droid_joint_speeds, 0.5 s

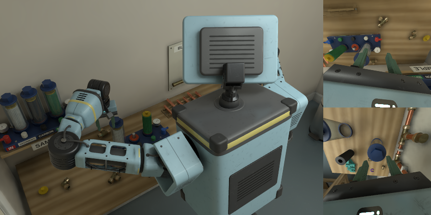R joints 103 46 -91 36 -89 93 -119, 563 -548 227, 0 1 -100, 94 33 1, 52. L joints 121 62 -104 112 101 -91 34, 407 321 265, 0 0 -100, 26 97 0, 52. Torso joints 510. Base. Camera -510 582 1190, 64 -38 -67, -53 -85 -2

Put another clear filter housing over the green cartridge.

[-0.01, 0.00, 0.00, -0.01, 0.00, -0.01, -0.01, 0.53, 0.01, 0.04, 0.00, 0.03, -0.01, -0.02, 0.44, 0.53, 0.000, 0.000, 0.000, 0.000]
